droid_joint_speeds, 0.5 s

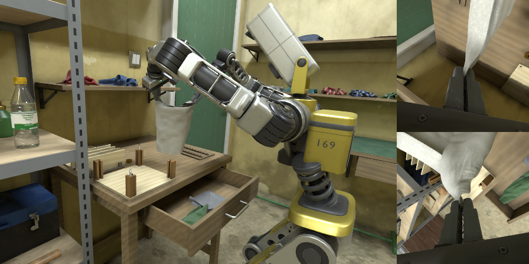R joints 104 17 -66 101 -91 86 129, 414 66 1111, 35 45 -82, -55 -61 -57, 4. L joints 125 27 -116 70 -51 55 -146, 610 90 1106, 44 -46 -77, 12 88 -46, 2. Torso joints 331. Base. Camera -130 791 1182, 57 -79 -22, -80 -59 6

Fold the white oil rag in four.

[0.00, -0.04, -0.02, -0.03, -0.01, 0.00, 0.11, 0.94, -0.01, -0.03, 0.01, -0.01, -0.06, -0.04, -0.08, 1.00, 0.000, 0.000, 0.000, 0.000]
